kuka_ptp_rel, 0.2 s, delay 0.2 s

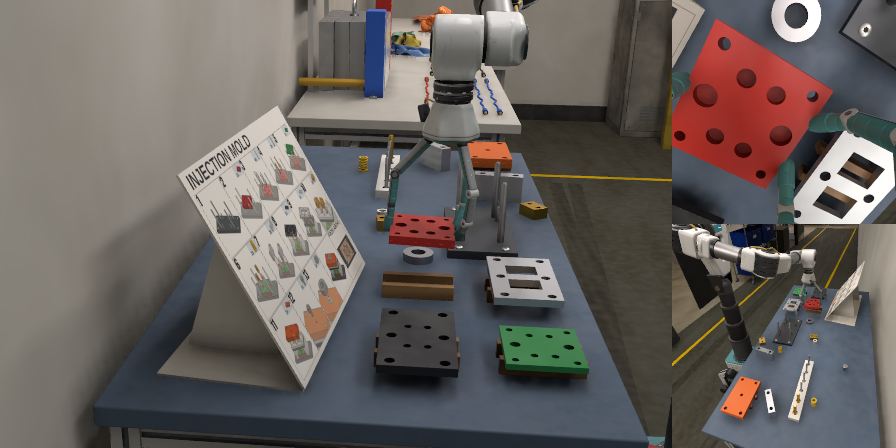R joints 77 8 -99 90 77 -80 -92, 531 114 91, 0 0 -100, -100 6 0, 85, tips 0 -90 197, 20 17 198, -25 17 198. Torso joints 475. Base. Camera 672 1365 532, 2 -94 -33, -100 -3 1

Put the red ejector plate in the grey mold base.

PTP_REL {A1 1.44, A2 6.72, A3 0.46, A4 7.27, A5 0.68, A6 -0.90, A7 0.28}
GRIP(69.2)
